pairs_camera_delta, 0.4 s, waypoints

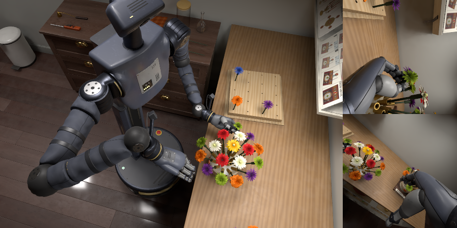R 11 180 878, 1 54 84, 98 16 -11, 96, tips 15 -12 123, 21 106 124, 4 106 125, -13 107 122, -28 104 102. L 312 83 1251, 38 54 -75, -86 -9 -51, 2, tips 15 -37 124, 24 -54 125, 6 -55 125, -10 -43 56, -22 -42 51. Base. Camera 2076, -1 -54 -84

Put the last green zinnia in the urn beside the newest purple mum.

R: position x=+0 y=+0 z=+0 thumb thumb_x=+0 thumb_y=+0 thumb_z=+0 | L: position x=-2 y=+10 z=+4 grip=-2 thumb thumb_x=+0 thumb_y=-10 thumb_z=-3 index index_x=-1 index_y=+6 index_z=-2 middle middle_x=+0 middle_y=+4 middle_z=-2 ring ring_x=+0 ring_y=+1 ring_z=+0 little little_x=+0 little_y=+0 little_z=+0 | base forward=+0 left=+0 turn_left=+0.0
